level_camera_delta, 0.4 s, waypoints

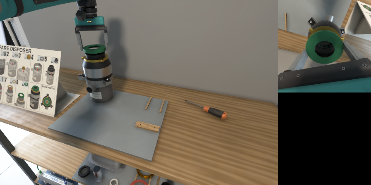R -199 181 641, 0 100 0, -98 0 -19, 97. Base. Camera 461, 0 55 83, 100 0 0

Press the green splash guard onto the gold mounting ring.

R500525499500500500490 B500500500
